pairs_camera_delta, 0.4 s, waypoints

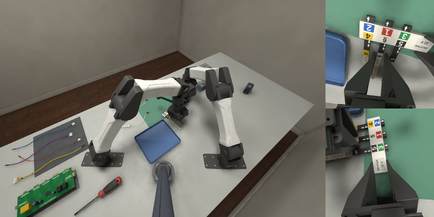R 76 -15 777, -47 81 36, -68 -59 43, 25. L 58 44 737, 8 69 72, 73 -53 43, 19. Camera 634, 0 -59 -81

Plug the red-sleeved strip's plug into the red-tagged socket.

R: position x=-1 y=+0 z=+1 rotation rx=-0.3 ry=+0.0 rz=+0.0 grip=-10 | L: position x=-15 y=-16 z=-11 rotation rx=+1.2 ry=-5.2 rz=-7.5 grip=-1
